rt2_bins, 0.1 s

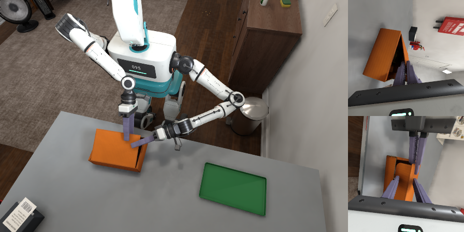R 466 63 121, 67 10 -73, 72 11 68, 49. L 502 106 115, 52 -82 -23, 39 -1 92, 7. Base. Camera 731 399 934, -46 -17 -87, -29 96 -3

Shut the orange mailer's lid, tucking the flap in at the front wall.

0 127 128 126 128 126 129 158 127 128 126 129 124 128 255 128 128 128
